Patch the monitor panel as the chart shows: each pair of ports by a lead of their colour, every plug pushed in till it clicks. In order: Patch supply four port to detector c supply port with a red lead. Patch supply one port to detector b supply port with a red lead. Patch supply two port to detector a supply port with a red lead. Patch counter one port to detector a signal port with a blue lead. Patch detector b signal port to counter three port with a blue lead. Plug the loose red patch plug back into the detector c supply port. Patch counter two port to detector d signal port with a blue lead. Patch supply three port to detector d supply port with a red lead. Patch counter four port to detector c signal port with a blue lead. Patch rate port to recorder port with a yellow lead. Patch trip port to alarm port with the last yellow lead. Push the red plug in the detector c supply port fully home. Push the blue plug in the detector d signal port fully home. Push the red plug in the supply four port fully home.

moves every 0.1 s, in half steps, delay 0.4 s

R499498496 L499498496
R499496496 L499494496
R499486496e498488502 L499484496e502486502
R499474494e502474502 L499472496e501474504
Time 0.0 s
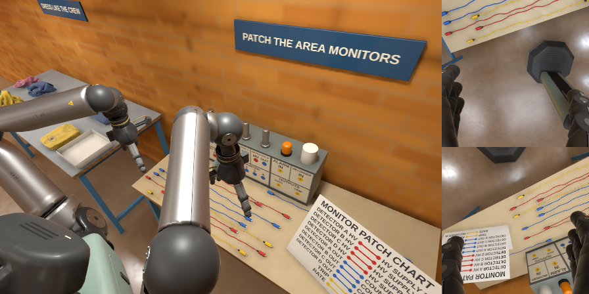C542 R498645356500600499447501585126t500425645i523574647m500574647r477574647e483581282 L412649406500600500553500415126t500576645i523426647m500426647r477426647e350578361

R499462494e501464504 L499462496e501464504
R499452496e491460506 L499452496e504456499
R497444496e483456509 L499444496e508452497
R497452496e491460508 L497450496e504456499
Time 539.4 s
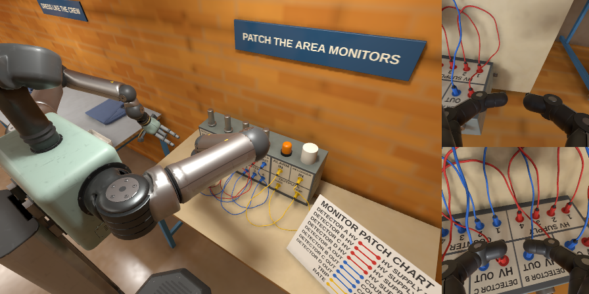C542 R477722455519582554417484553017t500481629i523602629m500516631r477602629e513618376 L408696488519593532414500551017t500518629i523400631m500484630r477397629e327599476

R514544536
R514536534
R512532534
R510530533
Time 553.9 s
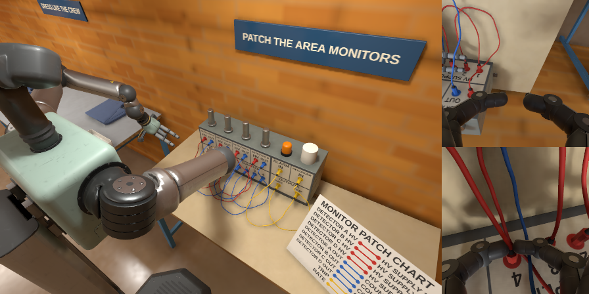C542 R483755484515582556418479553003t500484629i523598633m500505631r477596635e489645388 L407696488519593532414500551017t500518629i523400631m500484630r477397629e327599476

Ri500495503
Ri500494504
Ri500495503r500499501
hold
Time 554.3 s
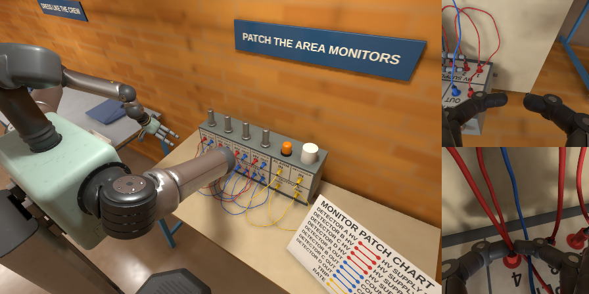C542 R483755484515582556418479553002t500485629i523590639m500505631r477591639e489645388 L407696488519593532414500551017t500518629i523400631m500484630r477397629e327599476

hold
Ri500498501
Rt500508495m500489493r500501499
R506498499t500511493m500484489
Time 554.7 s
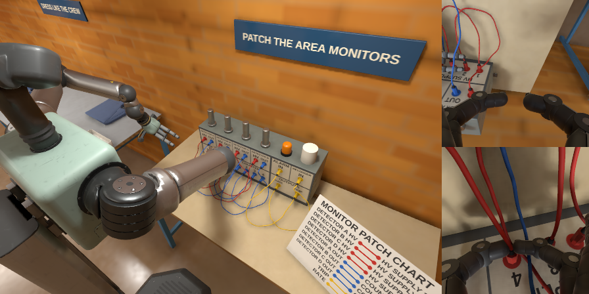C542 R483755484515582556418479553002t500485629i523587641m500505631r477589640e489645388 L407696488519593532414500551017t500518629i523400631m500484630r477397629e327599476

R508498501i500497501
R509498505
R511496506i500496502
R513496506i500494503
R516496507i500494503
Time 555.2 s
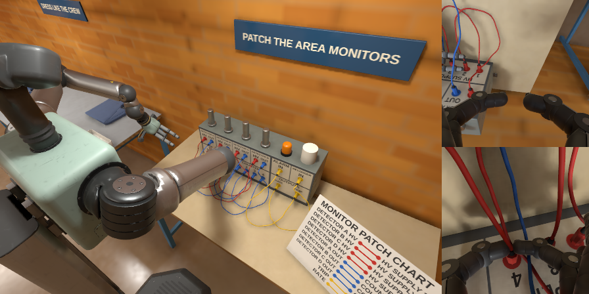C542 R483755484515582556418479553001t500485629i523586641m500504630r477586642e489645388 L407696488519593532414500551017t500518629i523400631m500484630r477397629e327599476

Rt500510495
hold
Ri500495502
hold
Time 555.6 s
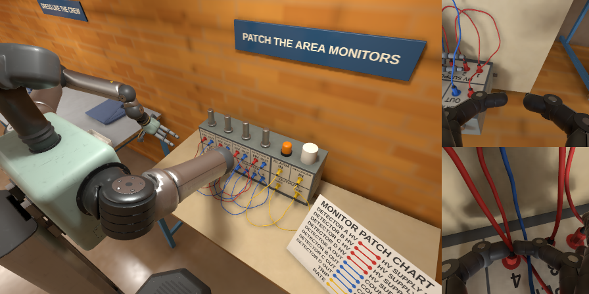C542 R483755485514582556418479552000t500486628i523584642m500504629r477585643e488645389 L407696488519593532414500551017t500518629i523400631m500484630r477397629e327599476

R511496504i500496502m500486491
R504496499t500505497i500504498m500493495r500507495
R499498494t500499500i500514491m500506500r500514490
Rt500495501i500516489m500513501r500517487
R499498496i500517487m500513501r500517487
Rt500495501i500509493m500512501r500512490
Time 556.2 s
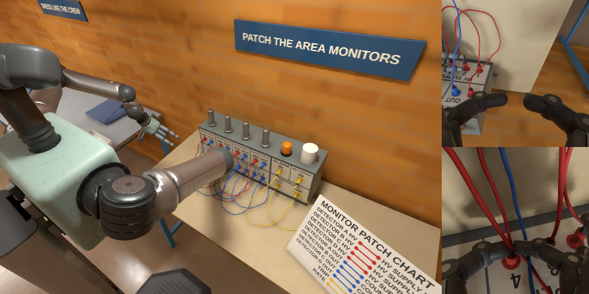C542 R483755485514582556418479552000t500486628i523583642m500504629r477585643e488645389 L407696488519593532414500551017t500518629i523400631m500484630r477397629e327599476

R497494494t500498501m500508501r500507493
R499488492t500499500m500506500
R500482490r500501499e511484502
R500476488m500499500r500503497
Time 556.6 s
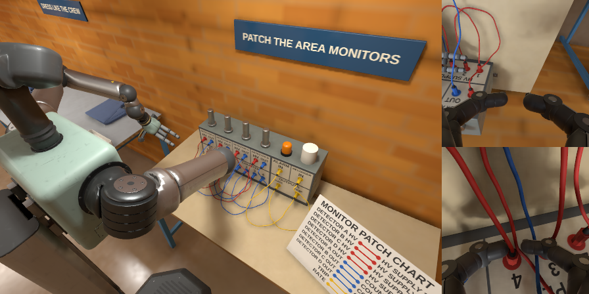C542 R483755484515582556418479553015t500482629i523600631m500515630r477600631e488645388 L408696488519593532414500551017t500518629i523400631m500484630r477397629e327599476

R495474485m500496500r500504496
R493472483
R493476485m500497500
R499486492r500503497
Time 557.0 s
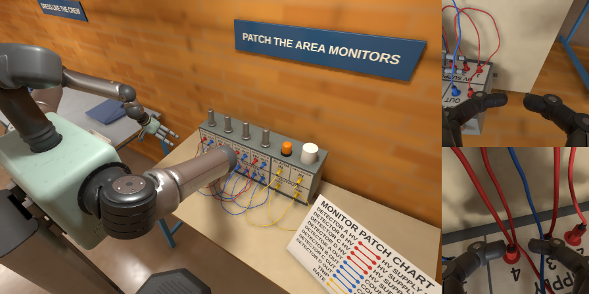C542 R483753483515582556418479553024t500481629i523603629m500522630r477602630e490643388 L407696488519593532414500551017t500518629i523400631m500484630r477397629e327599476

Rr500502498
hold
hold
R503494483
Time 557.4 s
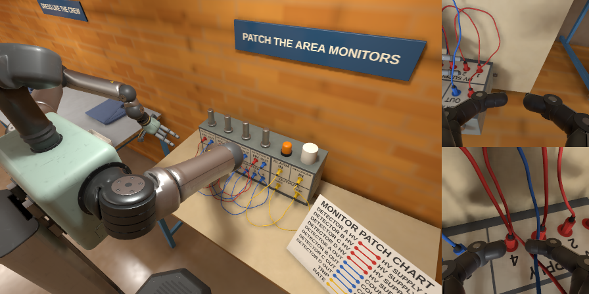C542 R482748481515582556418479553020t500481629i523603629m500518630r477602629e495639387 L407696488519593532414500551017t500518629i523400631m500484630r477397629e327599476

R507488470
R510482462
R505478459r500501499
R497470458500500498500e529474483
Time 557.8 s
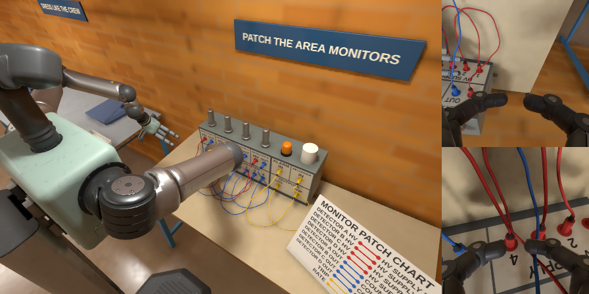C542 R482748480515582556418479553019t500481629i523603629m500517630r477602629e495639387 L407696488519593532414500551017t500518629i523400631m500484630r477397629e327599476

R488462457e526468487
R484456454499500496500e528464485
R482452452497500496500
R482446454497500496500
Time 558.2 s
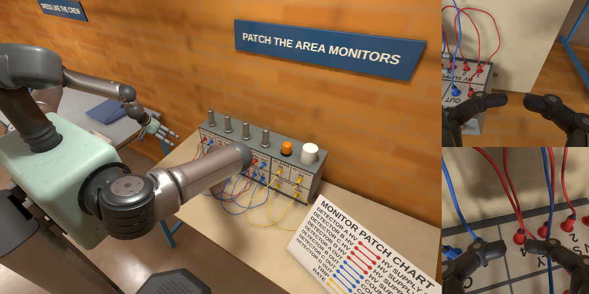C542 R483744472515582556418479553019t500481629i523603629m500517630r477602630e502635382 L407696488519593532414500551017t500518629i523400631m500484630r477397629e327599476

R482438454497500496500
R482438454497500496500e516464489
R483440458497500496500e511464494
R486452468497500496500
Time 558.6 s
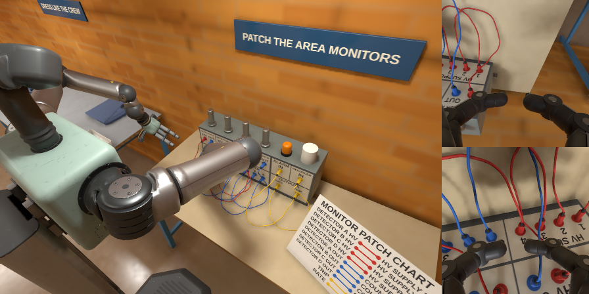C542 R479734463517582555417482553019t500481629i523603629m500517630r477602630e508628379 L407696488519593532414500551017t500518629i523400631m500484630r477397629e327599476

R490468475
R494482487
hold
hold
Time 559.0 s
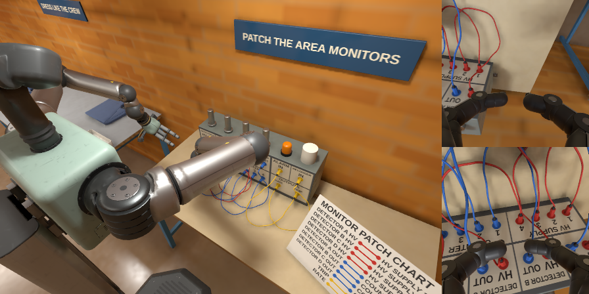C542 R476723455519582554417484553019t500481629i523603629m500517630r477602630e513620375 L407696488519593532414500551017t500518629i523400631m500484630r477397629e327599476

hold
R508492486498500498500t500498500m500502500 L516498497498500500500t500502500m500498500
R520482472494500499500t500496500m500504500 L536498500496502503500t500505500m500495500
R535468455492502501500 L565498501493502505500
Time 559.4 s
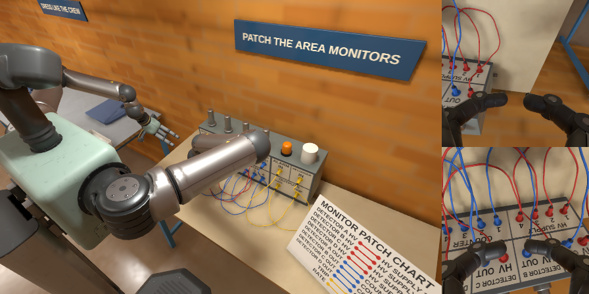C542 R475718452520582553417485553019t500481629i523603629m500517630r477602630e514618375 L407696488519593532414500551017t500518629i523400631m500484630r477397629e327599476

R547460443490502502500e535460455 L588496503491502506500
R553454434488500500500e536452449 L604496502489504506500
R556448427486502500500e534454439 L608496503489506508500
R558446423486502500500e532452429 L612496505487504508500
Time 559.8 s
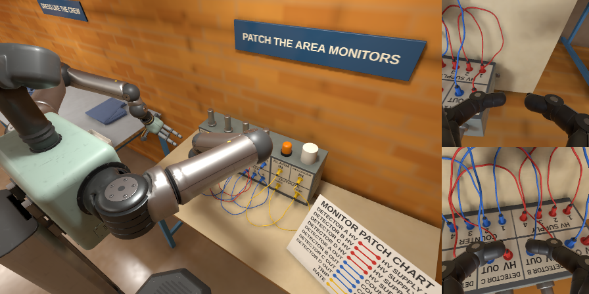C542 R477716448520584551417488554023t500479629i523603629m500520630r477602630e515616373 L412696488518594530414500552022t500520629i523400631m500481630r477397629e331599477

R556446425486502500500e527452424 L610496503487504506500
R556446425486502500500e523458425 L611496505489504506500
R556446425486502500500e519460422 L607498506489504508500
R553452432486502500500 L600498505489504508500
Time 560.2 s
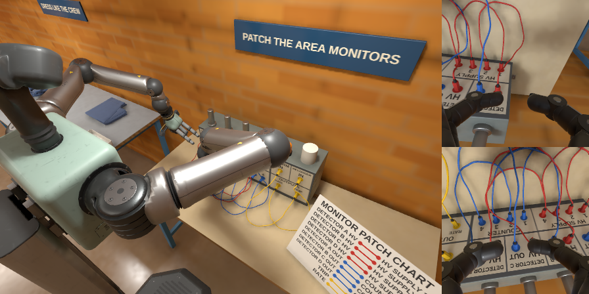C542 R489706434520588543417492556027t500477629i523603629m500521630r477602630e523607361 L435696490513597522416499554026t500523629i523400631m500479631r477397629e354598478

R547458441488502500500 L590498505491504506500
R533468456490502502500 L568496504494502503500
R519478470492502501500 L539496505498502500500
R506486487 L515498504
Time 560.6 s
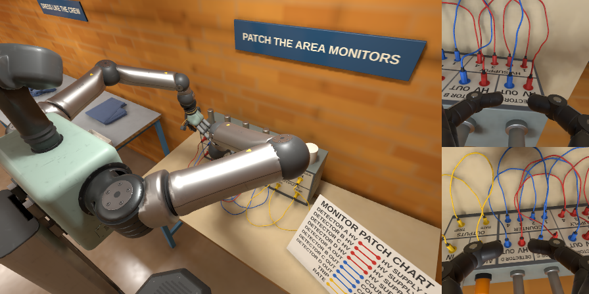C542 R501694418520592534418497557027t500477629i523603629m500521630r477602630e528598343 L459696491507599512418499557026t500523629i523400631m500479631r477397629e381599472

hold
hold
hold
hold
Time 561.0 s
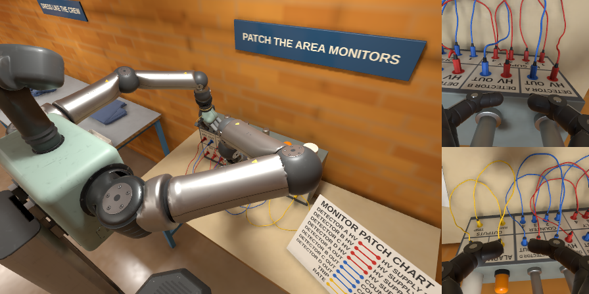C542 R509689409519594528419499558027t500477629i523603629m500521630r477602630e530594331 L473696492505600507419500559026t500523629i523400631m500479631r477397629e401602462

hold
hold
L494498499
hold
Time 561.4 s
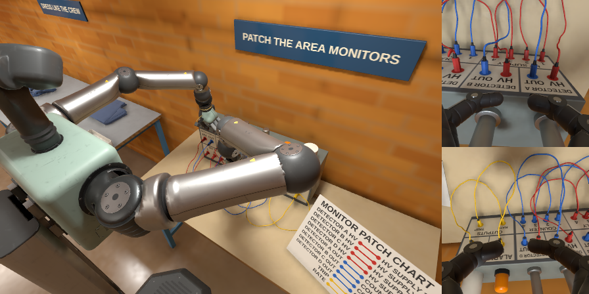C542 R508689410519594528419500558027t500477629i523603629m500521630r477602630e530594331 L472696492505600508419500559026t500523629i523400631m500479631r477397629e401603461

hold
hold
hold
L479496485502500500500
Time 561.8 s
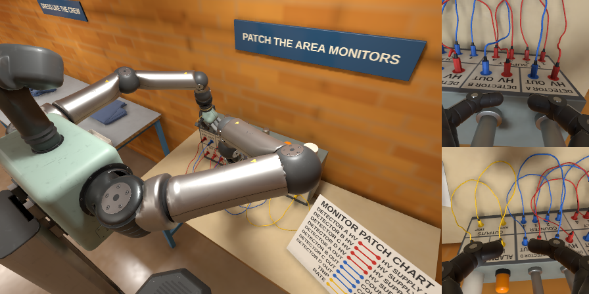C542 R509689410519594528419499558027t500477629i523603629m500521630r477602630e530594331 L472696492505600508419500559026t500523629i523400631m500479631r477397629e401603461

L460492470506500497500
L441488453509500492500
L427484442510500490500
L415480432512500490500
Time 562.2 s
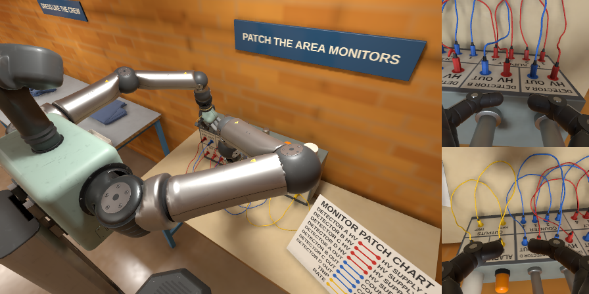C542 R509689410519594528419500558027t500477629i523603629m500521630r477602630e530594331 L472696492505600508419500559026t500523629i523400631m500479631r477397629e401603461

L409480422515500491500
L409480420515500491500e430476518
L416482423512500490500e445466510
L432486437509500492500e466460502
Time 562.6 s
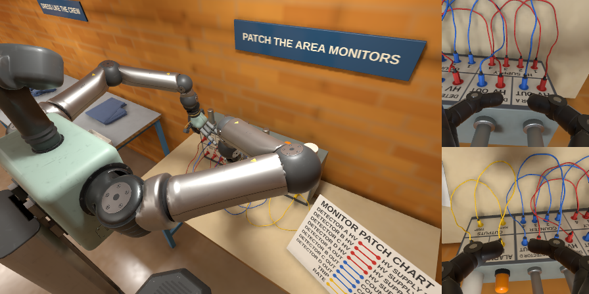C542 R508689410519594528419500558027t500477629i523603629m500521630r477602630e530594331 L459693482511598515419500558026t500523629i523400631m500479631r477397629e384599471

L452490456508500497500e487470498
L472496479504500499500e499484496
L488500492
hold
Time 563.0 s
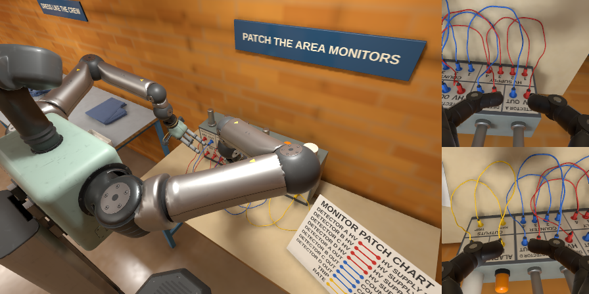C542 R508688410519594528419500558027t500477629i523603629m500521630r477602630e530594331 L441689465519595526419500558026t500523629i523400631m500479631r477397629e367594476

hold
hold
hold
hold
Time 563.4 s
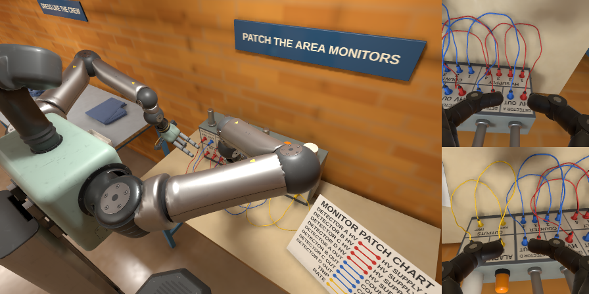C542 R508689410519594528419500558027t500477629i523603629m500521630r477602630e530594331 L436688461520594528419500558026t500523629i523400631m500479631r477397629e365589476

L498498498
hold
hold
hold
hold
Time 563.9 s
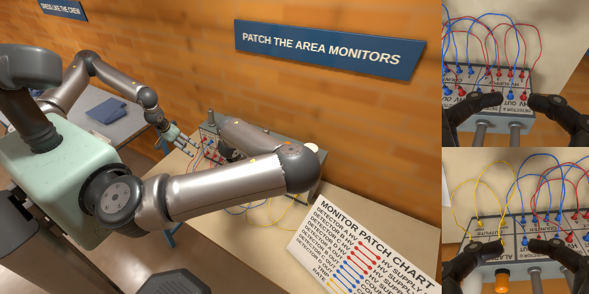C542 R508689410519594528419500558027t500477629i523603629m500521630r477602630e530594331 L436688461520594528419500558026t500523629i523400631m500479631r477397629e365589476

hold
hold
hold
hold
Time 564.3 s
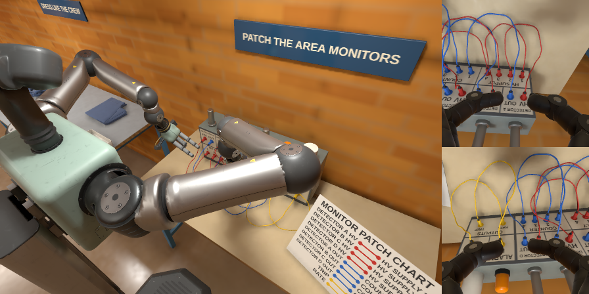C542 R508689410519594528419500558027t500477629i523603629m500521630r477602630e530594331 L436688461520594528419500558026t500523629i523400631m500479631r477397629e365589476

hold
hold
hold
hold
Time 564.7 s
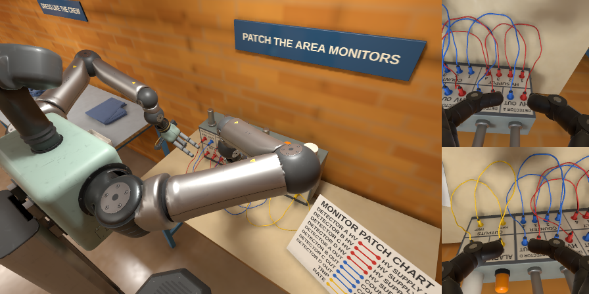C542 R508689410519594528419500558027t500477629i523603629m500521630r477602630e530594331 L436688461520594528419500558026t500523629i523400631m500479631r477397629e365589476

done
